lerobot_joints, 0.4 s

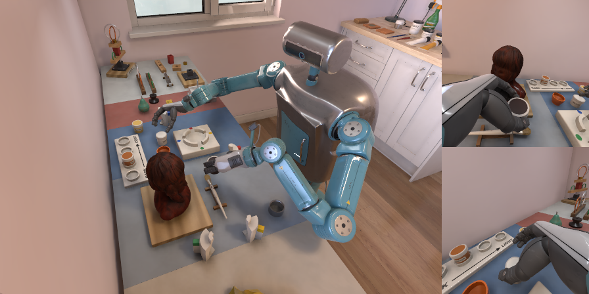R joints 72 43 -50 111 17 -86 123, 692 -238 94, 64 38 -67, 52 -86 0, 64, tips 15 7 125, 21 86 126, 4 86 125. L joints 67 41 -37 128 45 -76 93, 574 92 140, 18 -72 -67, -97 -24 0, 40, tips 15 -18 124, 21 -73 125, 4 -72 125. Torso joints 130. Base. Camera 799 670 759, -30 -69 -66, -93 38 2
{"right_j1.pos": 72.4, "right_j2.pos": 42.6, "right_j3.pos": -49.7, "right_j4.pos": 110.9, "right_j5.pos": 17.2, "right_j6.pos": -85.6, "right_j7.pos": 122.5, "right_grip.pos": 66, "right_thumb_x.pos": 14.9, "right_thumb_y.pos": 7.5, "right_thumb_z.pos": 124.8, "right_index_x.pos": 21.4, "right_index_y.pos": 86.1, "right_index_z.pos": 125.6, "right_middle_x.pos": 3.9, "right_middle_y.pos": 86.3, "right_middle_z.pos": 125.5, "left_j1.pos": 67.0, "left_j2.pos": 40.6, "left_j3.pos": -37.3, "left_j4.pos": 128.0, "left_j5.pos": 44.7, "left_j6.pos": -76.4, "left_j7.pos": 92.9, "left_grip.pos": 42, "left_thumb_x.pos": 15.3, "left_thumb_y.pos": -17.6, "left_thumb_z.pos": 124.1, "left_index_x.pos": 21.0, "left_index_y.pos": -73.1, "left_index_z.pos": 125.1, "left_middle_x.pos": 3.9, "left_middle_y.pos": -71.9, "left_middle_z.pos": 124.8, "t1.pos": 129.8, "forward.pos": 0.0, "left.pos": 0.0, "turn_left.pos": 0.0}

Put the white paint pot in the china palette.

{"right_j1.pos": 69.8, "right_j2.pos": 43.5, "right_j3.pos": -50.9, "right_j4.pos": 119.1, "right_j5.pos": 11.8, "right_j6.pos": -98.9, "right_j7.pos": 132.0, "right_grip.pos": 66, "right_thumb_x.pos": 15.0, "right_thumb_y.pos": 7.2, "right_thumb_z.pos": 124.8, "right_index_x.pos": 21.3, "right_index_y.pos": 86.3, "right_index_z.pos": 125.6, "right_middle_x.pos": 3.9, "right_middle_y.pos": 85.9, "right_middle_z.pos": 125.5, "left_j1.pos": 67.1, "left_j2.pos": 40.6, "left_j3.pos": -37.3, "left_j4.pos": 128.0, "left_j5.pos": 44.8, "left_j6.pos": -76.5, "left_j7.pos": 92.9, "left_grip.pos": 26, "left_thumb_x.pos": 16.4, "left_thumb_y.pos": -32.7, "left_thumb_z.pos": 121.7, "left_index_x.pos": 20.4, "left_index_y.pos": -62.4, "left_index_z.pos": 123.1, "left_middle_x.pos": 4.2, "left_middle_y.pos": -66.5, "left_middle_z.pos": 123.2, "t1.pos": 129.4, "forward.pos": -0.1, "left.pos": -0.1, "turn_left.pos": 0.0}
